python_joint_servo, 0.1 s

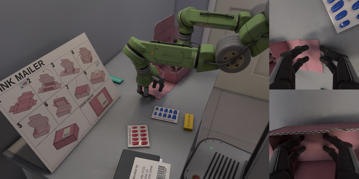R joints -24 -21 44 70 37 -113 -25, 397 -58 18, 1 0 -100, 7 100 0, 50, tips 18 -34 147, 18 33 146, -18 33 146, -18 -33 147. L joints 17 -16 42 65 66 -128 -73, 400 210 22, -10 -39 -92, 22 89 -40, 28, tips 19 22 146, 18 -23 147, -18 -22 146, -18 25 146. Torso joints 780. Base. Camera 33 893 612, 45 -66 -60, -83 -56 0
right.servo_j([-0.412, -0.366, 0.767, 1.221, 0.647, -1.972, -0.444])
right.gripper.move(0.050)
right.move_thumb(0.018, -0.034, 0.147)
right.move_index(0.018, 0.033, 0.146)
right.move_middle(-0.018, 0.033, 0.146)
right.move_ring(-0.018, -0.033, 0.147)
left.servo_j([0.303, -0.282, 0.724, 1.129, 1.150, -2.232, -1.282])
left.gripper.move(0.028)
left.move_thumb(0.019, 0.022, 0.146)
left.move_index(0.018, -0.023, 0.147)
left.move_middle(-0.018, -0.022, 0.146)
left.move_ring(-0.018, 0.025, 0.146)
torso.move(0.780)
base.move(0.000, 0.000, 0.000)

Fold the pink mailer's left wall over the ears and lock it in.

right.servo_j([-0.409, -0.355, 0.745, 1.205, 0.636, -1.946, -0.461])
right.gripper.move(0.059)
right.move_index(0.018, 0.041, 0.148)
right.move_middle(-0.018, 0.033, 0.147)
right.move_ring(-0.018, -0.033, 0.148)
left.servo_j([0.313, -0.264, 0.720, 1.094, 1.191, -2.244, -1.282])
left.gripper.move(0.031)
left.move_thumb(0.019, 0.025, 0.147)
left.move_middle(-0.018, -0.023, 0.146)
left.move_ring(-0.018, 0.023, 0.146)
torso.move(0.779)
